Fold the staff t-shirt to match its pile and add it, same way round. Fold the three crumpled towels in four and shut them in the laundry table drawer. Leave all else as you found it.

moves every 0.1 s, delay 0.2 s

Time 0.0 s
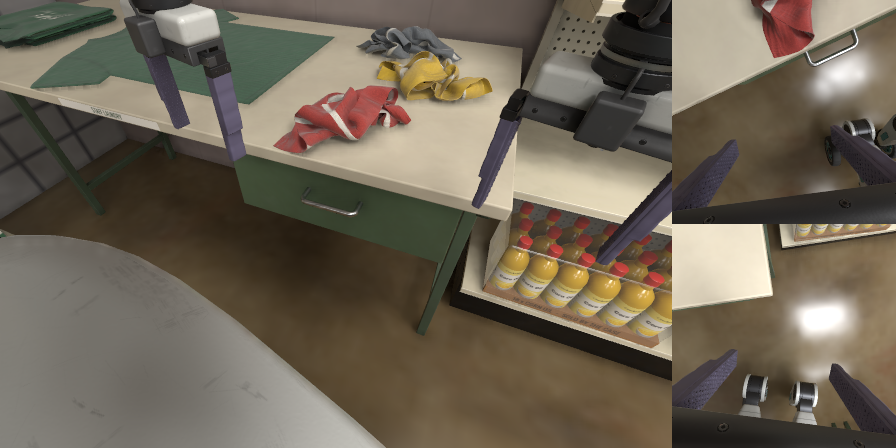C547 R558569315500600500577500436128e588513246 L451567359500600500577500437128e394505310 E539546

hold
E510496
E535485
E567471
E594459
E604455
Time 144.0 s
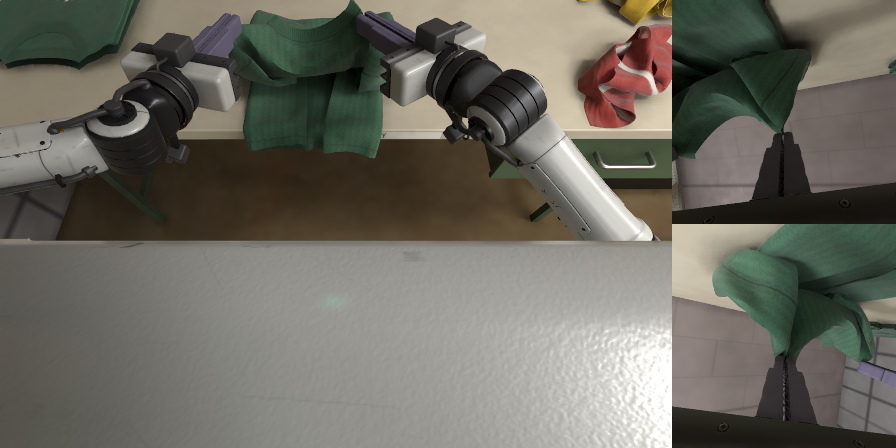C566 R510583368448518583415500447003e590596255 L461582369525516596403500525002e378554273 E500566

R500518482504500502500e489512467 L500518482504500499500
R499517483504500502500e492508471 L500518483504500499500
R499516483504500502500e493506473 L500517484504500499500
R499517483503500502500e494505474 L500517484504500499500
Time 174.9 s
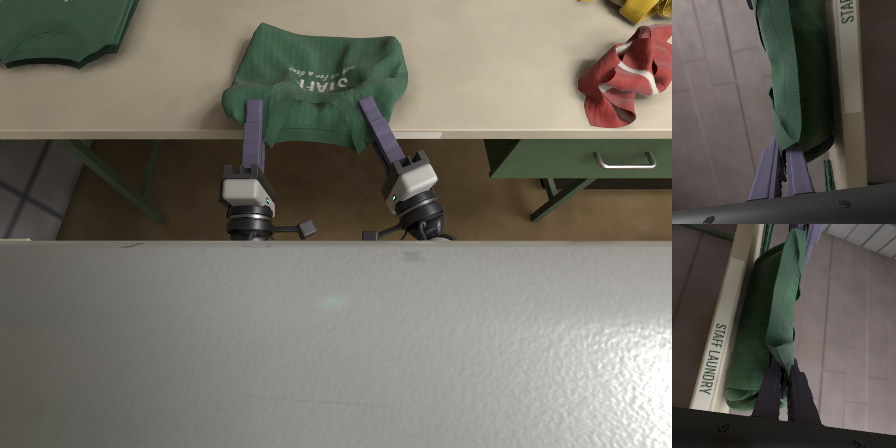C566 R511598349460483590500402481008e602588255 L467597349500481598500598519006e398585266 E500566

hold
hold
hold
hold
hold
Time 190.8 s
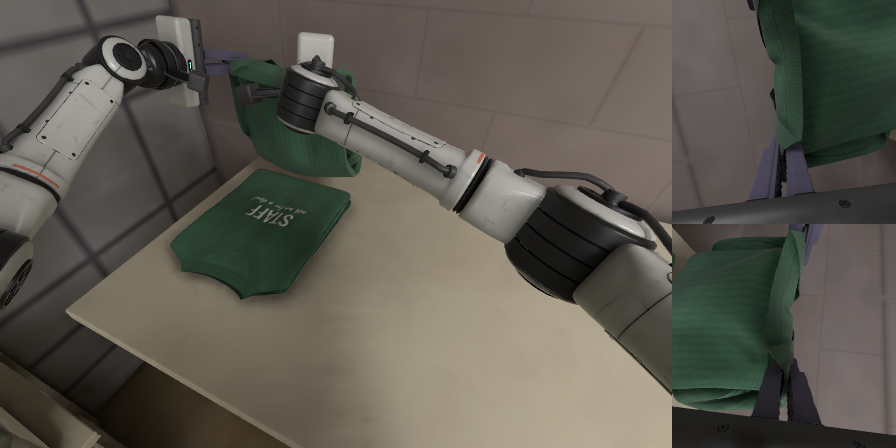C542 R493548409502519598509402519008e551550299 L454548428543521588491598481006e417554296 E500542

Le515507502
Le516506502
Le516505502
hold
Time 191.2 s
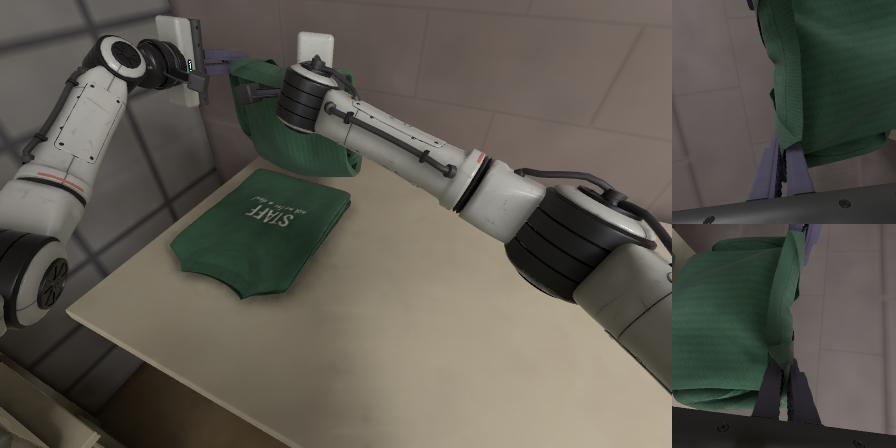C542 R493548409502519598509402519008e551550299 L454548428543521588491598481006e424558297 E500542

hold
hold
hold
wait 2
R499507500 L498507500
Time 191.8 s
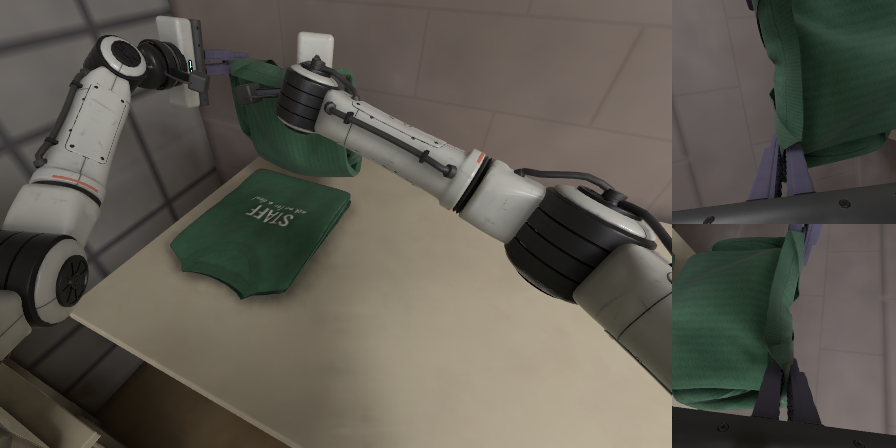C542 R493548409502519598509402519008e551550299 L454548428543521588491598481006e426558297 E500542

R498514499 L497514499
R496517499 L496518499499500500500
R496516499499501500500 L496516499
R497516499 L497516499499500501500
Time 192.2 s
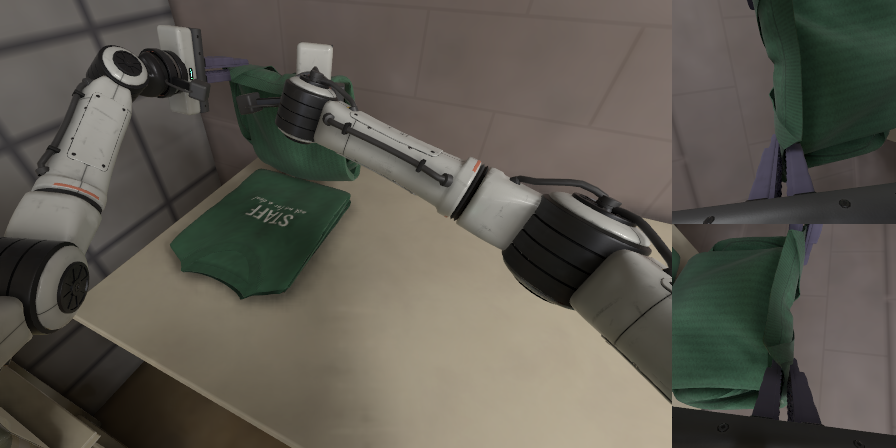C542 R492553408502519598509402519008e550552299 L453553427543521588491598481006e426561296 E500542

R497516499e498503499 L497517499
R497515496 L497515496
R497513493499500501500 L496513493499500500500
R496513491498500501500 L495513491
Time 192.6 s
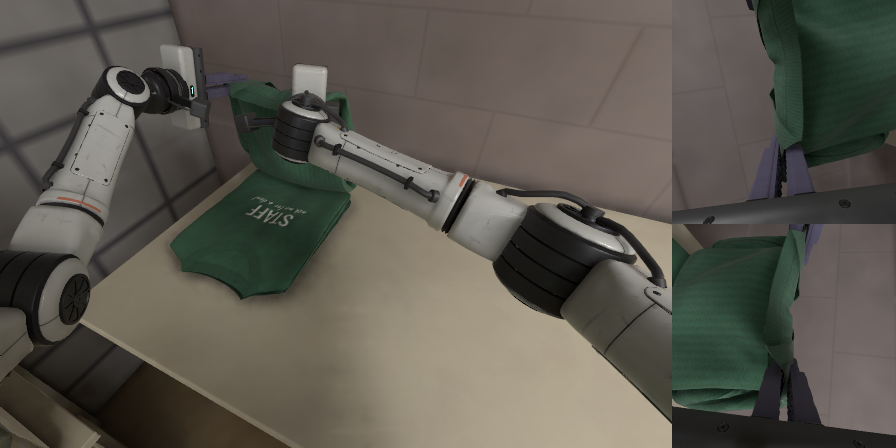C542 R490560408503520598509402520008e549554298 L451559427543522588490597480006e425565295 E500542

R496512491 L496513491498500501500
R495513491499500500500 L496513491
R496513491499500500500 L496512491
R495512491499500501500 L496512491499500500500
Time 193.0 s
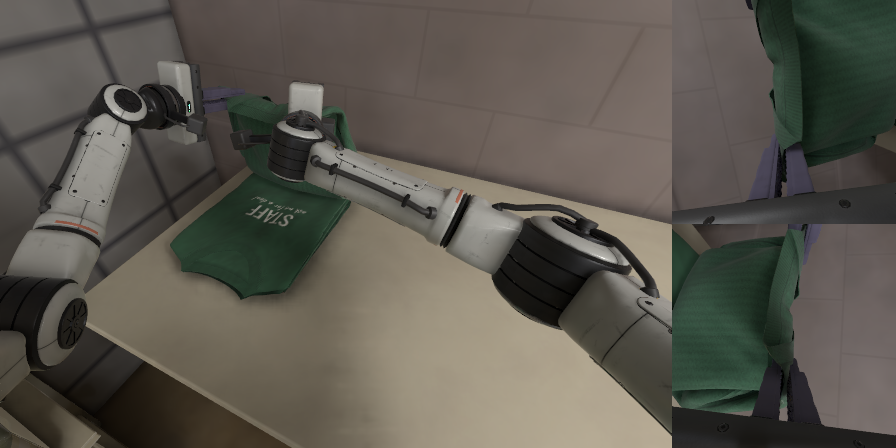C542 R489565404503522597510403522008e549558297 L449565423542524587489597478006e423571292 E500542

R496512491498500501500 L496512491
R495512490 L495512490498500501500
R495511489499500501500 L494512489e498512492
R494511489499500501500 L495511489499500501500
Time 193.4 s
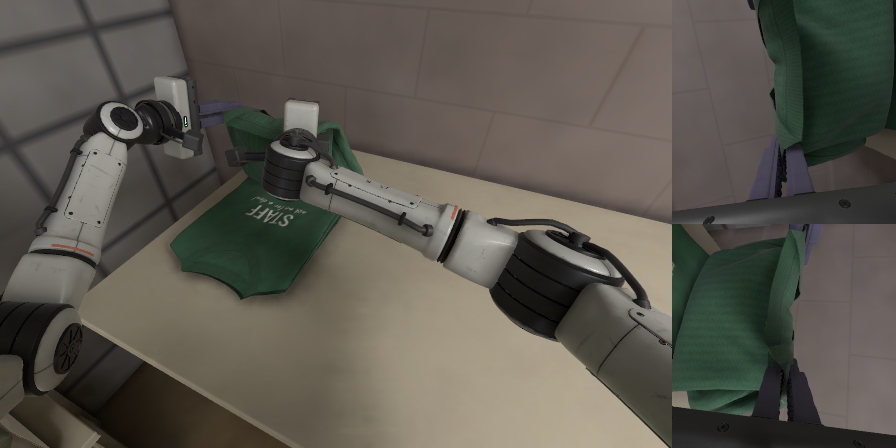C542 R487571400503524597511403523008e549561296 L447571419542526587489597476006e420576288 E500542

R496512489498500500500 L496512489498500501500
R495511489 L495511489
R495512489498500501500 L495511489
R494512489 L494511490498500501500
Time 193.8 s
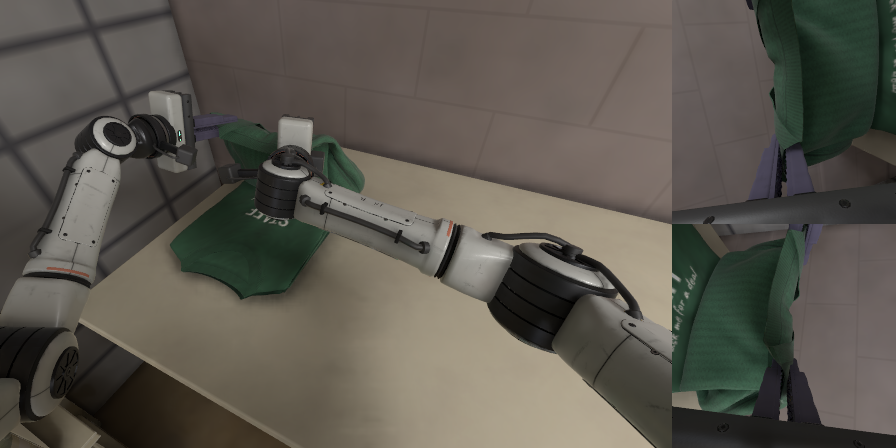C542 R484575395502526597512404525008e549563295 L445575414542528586488596475006e420580285 E500542

R494511489499500501500 L494511489
R495511489498500501500 L495511489498501501500
R495511489 L495512489
R495511490 L495511489499500500500
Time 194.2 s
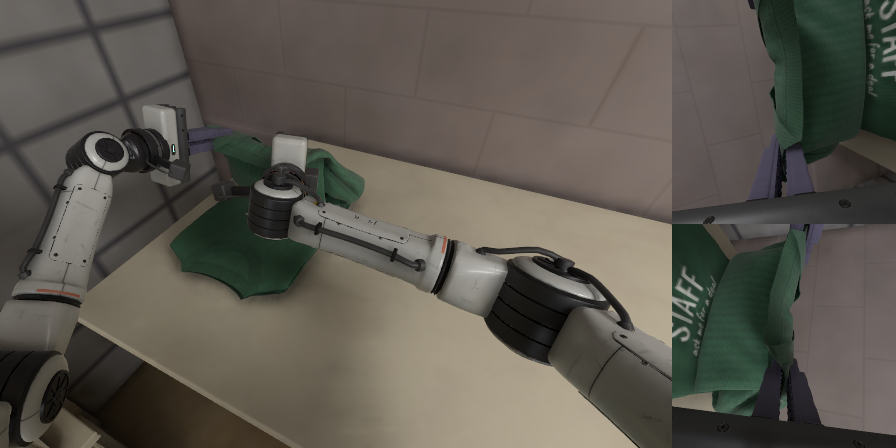C542 R482581390502528596513405528008e549567294 L443581409542531586486595472006e416585280 E500542

R495511490498500500500 L495511490498500501500
R497506493 L497506494
hold
hold
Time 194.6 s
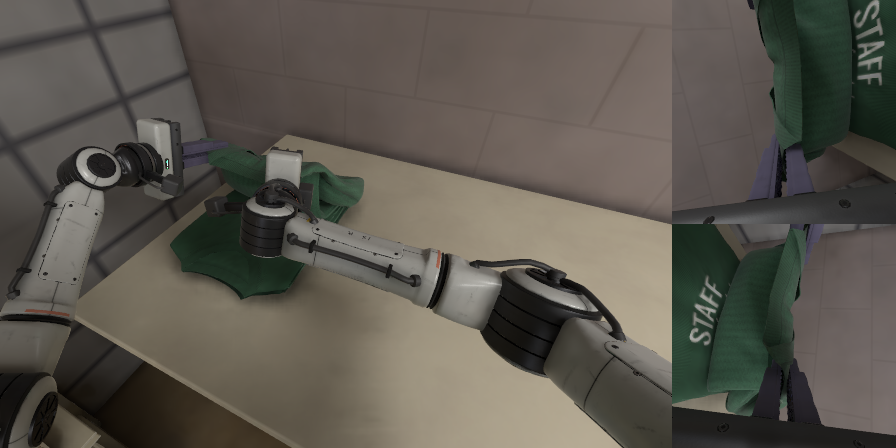C542 R480585386501530595514405529008e548569293 L440585405541533585486595471006e415588277 E500542

hold
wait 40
R498505495500500501500 L498505495
R495509490499500501500 L495509490499500500500
R494511488 L494511488
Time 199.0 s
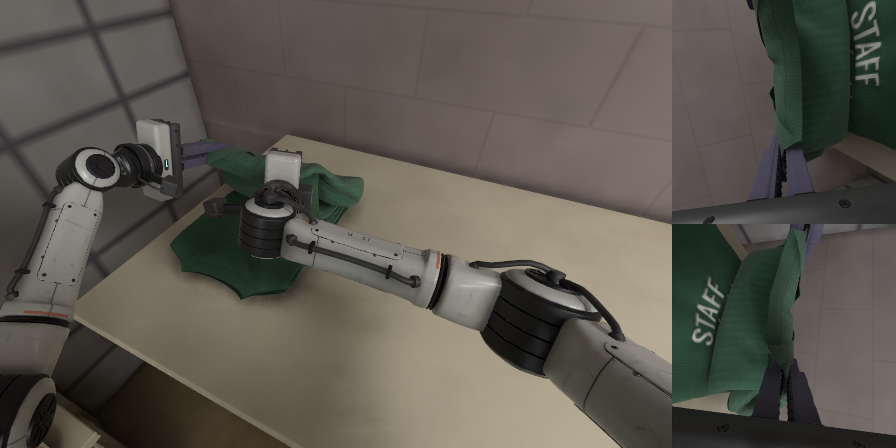C542 R480585386501530595514405529008e548570292 L440585405541533585485595471006e414589276 E500542

R494510488499500501500 L494510488498500501500
R494510488498500501500 L495511488
R494510488498500501500e497503498 L495510488498500501500
R494511488e497503498 L494511488
